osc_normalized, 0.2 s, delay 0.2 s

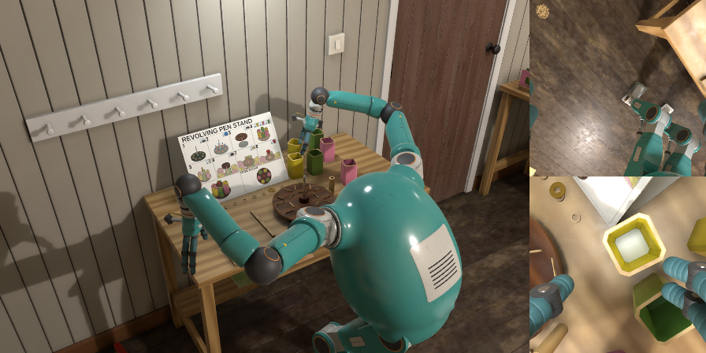R 575 -181 947, 16 23 -96, 71 -70 -5, 71, tips 0 -44 145, 12 44 146, -12 44 147. L 262 548 1009, 0 0 -100, 61 -79 0, 126, tips 0 75 145, 12 -74 147, -12 -74 147. Base. Camera -739 1086 1998, 65 -52 -55, -64 -76 -3

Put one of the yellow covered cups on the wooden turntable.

[0.000, 0.000, 0.000, 0.000, 0.000, 0.000, -0.14, 0.000, 0.000, 0.000, 0.000, 0.000, 0.000, 0.000, 0.000, 0.000, 0.000, 0.000, 0.000, 0.000, 0.000, 0.000, -1.00, 0.000, 0.000, 0.000, 0.000, 0.000, 0.000, 0.000, 0.000, 0.000, 0.022, -0.185, 0.022]
